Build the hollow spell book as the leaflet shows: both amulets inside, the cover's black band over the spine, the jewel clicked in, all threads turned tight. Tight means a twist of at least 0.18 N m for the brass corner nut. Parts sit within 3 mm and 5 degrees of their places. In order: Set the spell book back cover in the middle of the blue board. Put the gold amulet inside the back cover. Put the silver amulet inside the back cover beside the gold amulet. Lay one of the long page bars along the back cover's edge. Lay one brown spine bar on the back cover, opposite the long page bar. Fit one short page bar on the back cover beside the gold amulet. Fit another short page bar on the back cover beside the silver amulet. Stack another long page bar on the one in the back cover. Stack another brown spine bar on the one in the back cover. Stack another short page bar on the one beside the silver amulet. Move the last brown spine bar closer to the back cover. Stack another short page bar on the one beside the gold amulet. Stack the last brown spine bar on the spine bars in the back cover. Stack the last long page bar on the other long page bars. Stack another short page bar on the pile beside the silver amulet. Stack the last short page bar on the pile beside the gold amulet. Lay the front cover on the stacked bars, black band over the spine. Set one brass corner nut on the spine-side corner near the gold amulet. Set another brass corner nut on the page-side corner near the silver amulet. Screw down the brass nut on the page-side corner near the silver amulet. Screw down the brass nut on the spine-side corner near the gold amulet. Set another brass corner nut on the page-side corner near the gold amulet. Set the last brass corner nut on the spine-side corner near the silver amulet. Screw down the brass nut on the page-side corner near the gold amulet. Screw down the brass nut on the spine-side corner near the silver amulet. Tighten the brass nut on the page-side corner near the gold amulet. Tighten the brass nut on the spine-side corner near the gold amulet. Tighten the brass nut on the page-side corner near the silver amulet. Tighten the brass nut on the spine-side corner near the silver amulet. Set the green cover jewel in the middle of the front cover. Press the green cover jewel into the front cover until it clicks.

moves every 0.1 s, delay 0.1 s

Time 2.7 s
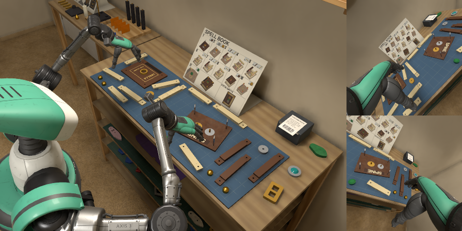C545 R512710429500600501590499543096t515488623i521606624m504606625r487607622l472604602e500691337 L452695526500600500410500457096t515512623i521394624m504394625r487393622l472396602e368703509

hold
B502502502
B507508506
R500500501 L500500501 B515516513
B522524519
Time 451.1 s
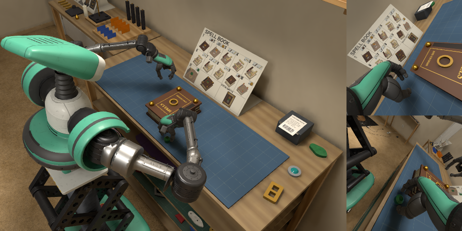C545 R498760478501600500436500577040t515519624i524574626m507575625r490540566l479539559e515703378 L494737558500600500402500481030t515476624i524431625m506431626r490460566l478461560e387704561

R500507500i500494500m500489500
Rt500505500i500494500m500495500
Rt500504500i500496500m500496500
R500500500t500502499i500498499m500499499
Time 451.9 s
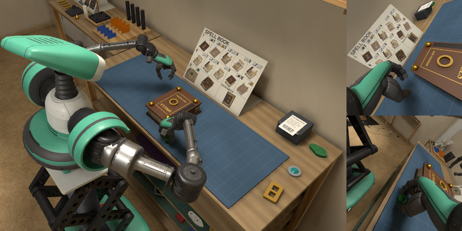C545 R498764478501600500436501577024t515526624i524566626m506565625r490540565l479539558e515704378 L494737558500600500402500481030t515476624i524431625m506431626r490460566l478461560e387704561

Rr500500497
Rr500500497l501501498
hold
R500499500r500500497l500500498
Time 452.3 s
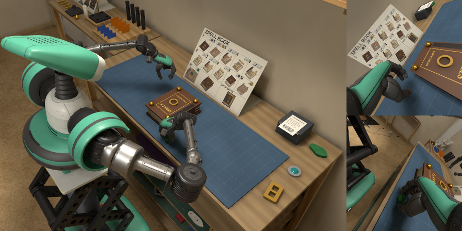C545 R498764478501600500436501577024t515527624i524566626m506565625r490540561l479540555e515704378 L494737558500600500402500481030t515476624i524431625m506431626r490460566l478461560e387704561

R500493500
R500485500r500501498l500500498
R499472500
R499461501
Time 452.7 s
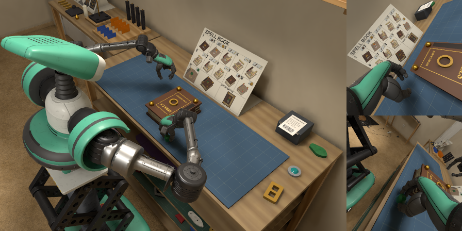C545 R498761478501600500436501577024t515527624i524566626m506565625r491540558l479540553e515703378 L494737558500600500402500481030t515476624i524431625m506431626r490460566l478461560e387704561

R501454509r499501499l500501499
R503456521
R505471537e511495538
R507488550r500501499e511498550
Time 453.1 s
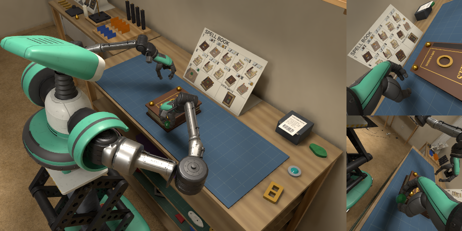C545 R499741484501600501436500577024t515527624i524566626m506565625r490541557l479541552e517700382 L494737558500600501402500481030t515476624i524431625m506431626r490460566l478461560e387704561

R507497556500501500500e508500555
R507501556t500510498i500494499m500495498r500501499l500501499
R508500555t501511498m500494498r500501499
R508500552t501512497i499494498
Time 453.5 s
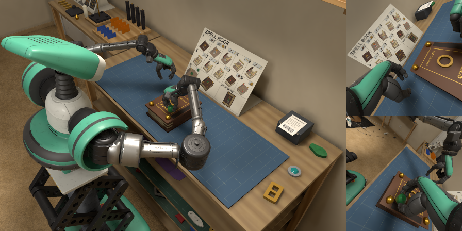C545 R502740504500600500436500577024t515527624i524566626m506565625r490542556l478541551e520699404 L494737558500600500402500481030t515476624i524431625m506431626r490460566l478461560e387704561

R506502543
R504505533
R503508519
R502509507
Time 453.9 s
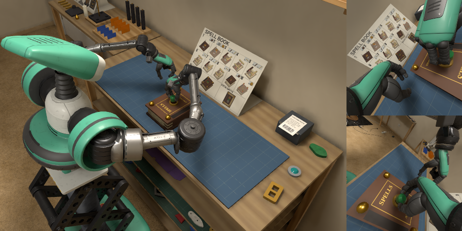C545 R504741524500600500436500577023t515527624i524565625m506565625r490543556l478542551e518700423 L494737558500600500402500481030t515476624i524431625m506431626r490460566l478461560e387704561

R501507501t501509498m500495498
Rt500508498i500495499m500496498
hold
Ri499496499m500496499
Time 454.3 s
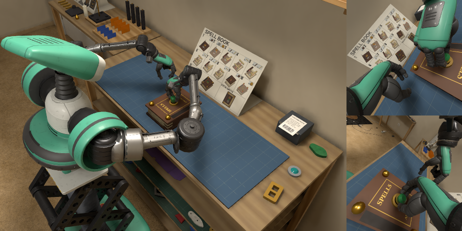C545 R505743525501600500436500577024t515526624i524565625m506565625r490543556l478542551e517701425 L494737558500600500402500482030t515476624i524431625m506431626r490460566l478461560e387704561

Rt501508498
hold
hold
R500500500
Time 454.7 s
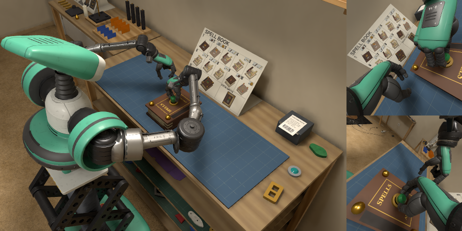C545 R505743525501600500436500577024t515526624i524565625m506565625r490543556l478542551e517701425 L494737558500600500402500481030t515476624i524431625m506431626r490460566l478461560e387704561

R500501500
R500503501
R500504501
R499503500
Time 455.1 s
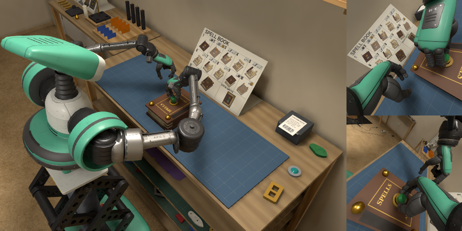C545 R505744525501600500436500577024t515526624i523565625m506565625r490543556l478542551e517702425 L494737558500600500402500481030t515476624i524431625m506431626r490460566l478461560e387704561

R498501500
R499500500
R500500499
hold
R501501499
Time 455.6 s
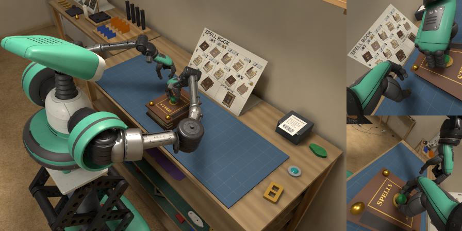C545 R505745525501600500436500577024t515526624i523565625m506565625r490543556l478542551e517702425 L494737558500600500402500481030t515476624i524431625m506431626r490460566l478461560e387704561

hold
R501501500
Re500497501
R499501501
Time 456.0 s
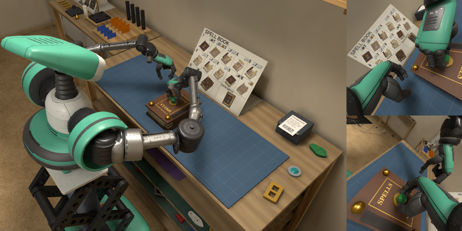C545 R505745525501600500436500577024t515526624i524566625m506565625r490543556l478542551e517702425 L494737558500600500402500481030t515476624i524431625m506431626r490460566l478461560e387704561

R499501500
R499502499
hold
R500500500
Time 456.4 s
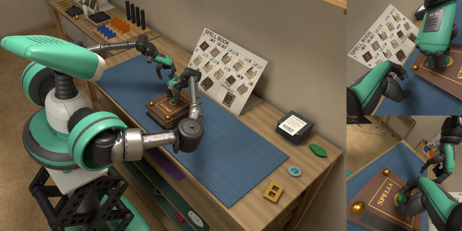C545 R505746525501600500436500577024t515526624i524566625m506565625r490543556l478542551e517702425 L494737558500600500402500481030t515476624i524431625m506431626r490460566l478461560e387704561

R500500500
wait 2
R500500500t500506499i500497499m500497499
R500501500t500502500i500499500m500499500
Rt500499500i500501500m500501500
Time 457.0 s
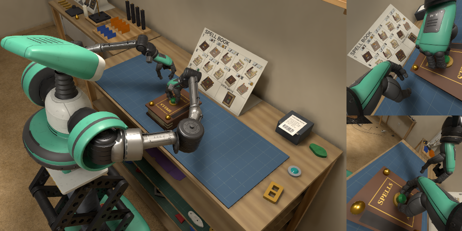C545 R505746525501600500436500577024t515526624i524566625m506565625r490543556l478542551e517702425 L494737558500600500402500481030t515476624i524431625m506431626r490460566l478461560e387704561

Rt500498500i500502500m500502500
R500497499t500495500i500505500m500507500r500499504l500498503
R499493499t500503500i500497500m500497500r500497510l501497509
R500490499t500506500i500495500m500495500
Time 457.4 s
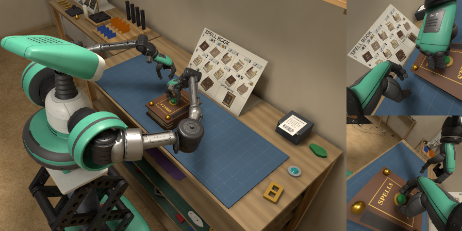C545 R505746525501600500436500577030t515524624i524568625m506568625r490542558l478541552e517702425 L494737558500600500402500481030t515476624i524431625m506431626r490460566l478461560e387704561

R500490500t500506500i500495500m500495500r500499506
R500490500t500505500i500495500m500494500
R500492500t500504500i500495500m500495500
R500495500t500504500i500495500m500494500
